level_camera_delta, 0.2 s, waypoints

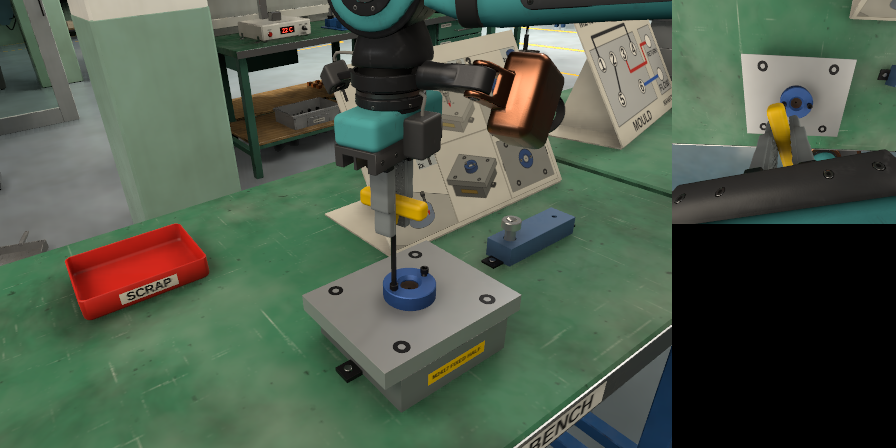R 42 246 451, 0 100 0, 65 0 76, 15. Camera 422, -3 48 88, 100 7 0

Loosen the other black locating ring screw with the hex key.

R500497500500544500485
